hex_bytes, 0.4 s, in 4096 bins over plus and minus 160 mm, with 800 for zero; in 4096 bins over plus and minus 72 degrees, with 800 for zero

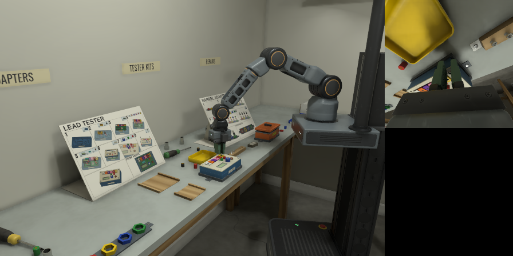R 126 481 1271, -1 100 -3, 89 2 46, 12. Base. Camera 540, 0 28 96, 100 1 0

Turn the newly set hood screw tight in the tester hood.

8057F17FD8007FF7B4FFE800800800
